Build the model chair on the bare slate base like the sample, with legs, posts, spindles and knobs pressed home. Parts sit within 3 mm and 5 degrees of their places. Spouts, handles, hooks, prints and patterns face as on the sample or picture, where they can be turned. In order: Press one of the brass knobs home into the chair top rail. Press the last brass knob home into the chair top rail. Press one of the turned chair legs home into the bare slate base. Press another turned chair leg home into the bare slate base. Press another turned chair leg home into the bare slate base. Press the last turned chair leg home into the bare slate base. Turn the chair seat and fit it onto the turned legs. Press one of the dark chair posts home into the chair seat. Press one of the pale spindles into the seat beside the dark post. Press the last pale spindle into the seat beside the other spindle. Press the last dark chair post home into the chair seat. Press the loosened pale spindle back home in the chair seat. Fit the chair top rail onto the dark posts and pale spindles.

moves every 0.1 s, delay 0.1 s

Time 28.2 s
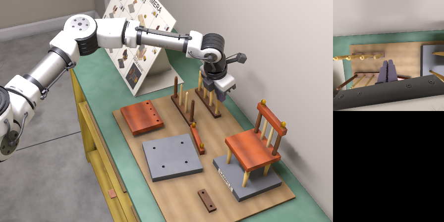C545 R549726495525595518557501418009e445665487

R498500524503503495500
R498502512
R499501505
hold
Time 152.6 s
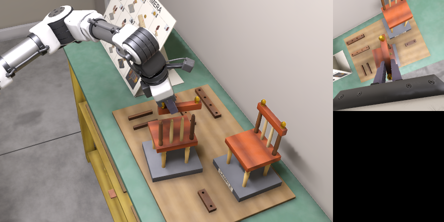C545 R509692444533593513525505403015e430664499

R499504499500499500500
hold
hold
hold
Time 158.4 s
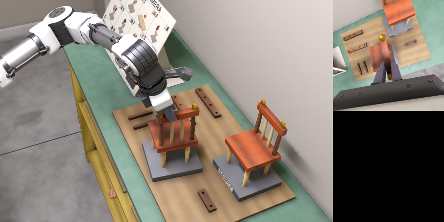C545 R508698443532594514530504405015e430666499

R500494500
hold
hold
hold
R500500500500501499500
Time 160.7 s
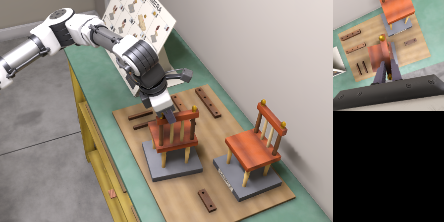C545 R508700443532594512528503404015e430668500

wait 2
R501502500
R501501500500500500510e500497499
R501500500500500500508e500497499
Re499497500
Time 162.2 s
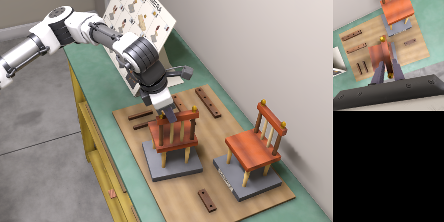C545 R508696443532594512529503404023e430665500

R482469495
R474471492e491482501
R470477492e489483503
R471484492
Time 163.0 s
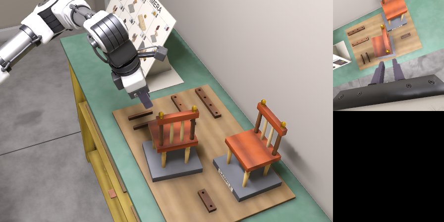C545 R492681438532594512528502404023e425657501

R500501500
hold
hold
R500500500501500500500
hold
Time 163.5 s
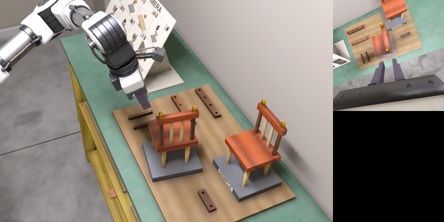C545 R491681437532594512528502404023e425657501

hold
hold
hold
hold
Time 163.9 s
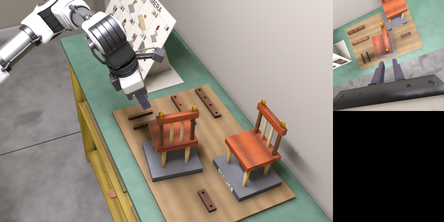C545 R491681437532594513528503404023e425656501

hold
hold
hold
hold
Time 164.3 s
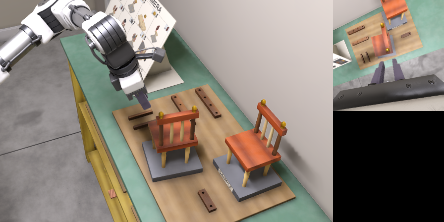C545 R491681437532594513528503404023e425656501

done
